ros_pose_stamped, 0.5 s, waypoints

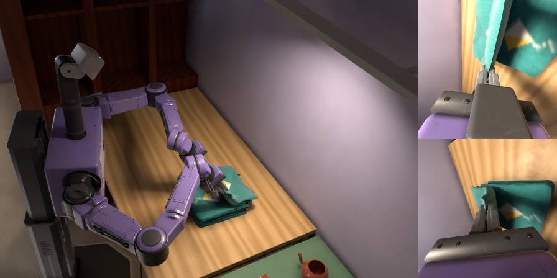R 572 -114 955, 58 19 -79, -75 -25 -61, 7. L 526 26 956, 58 19 -79, -75 -25 -61, 7. Base. Camera 245 -1172 2119, 18 75 -64, 98 -17 8
right_pose: {position: {x: 0.5721, y: -0.1139, z: 0.9552}, orientation: {x: -0.767, y: 0.555, z: -0.189, w: 0.260}}
right_gripper: {position: 0.0073}
left_pose: {position: {x: 0.5259, y: 0.0264, z: 0.9563}, orientation: {x: -0.766, y: 0.555, z: -0.190, w: 0.263}}
left_gripper: {position: 0.0068}
base: {forward: 0.0000, left: 0.0000, turn_left: 0.000}

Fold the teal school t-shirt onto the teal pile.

right_pose: {position: {x: 0.5476, y: -0.1217, z: 0.9272}, orientation: {x: -0.766, y: 0.551, z: -0.194, w: 0.270}}
right_gripper: {position: 0.0057}
left_pose: {position: {x: 0.5014, y: 0.0185, z: 0.9285}, orientation: {x: -0.763, y: 0.552, z: -0.197, w: 0.271}}
left_gripper: {position: 0.0054}
